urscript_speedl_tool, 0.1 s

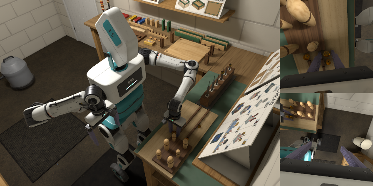R -243 837 583, 0 100 0, -65 0 -76, 128. L 102 1161 778, 0 100 0, -76 0 65, 42. Base. Camera 1182, -7 71 70, 99 10 0

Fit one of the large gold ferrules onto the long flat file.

speedl(in_tool([0.000, 0.000, 0.000, 0.00, 0.00, 0.00]), a=5) # right
rq_move(0) # right
speedl(in_tool([0.000, 0.000, 0.000, 0.00, 0.00, 0.00]), a=5) # left
rq_move(251) # left
set_base([0.000, 0.000, 0.00])
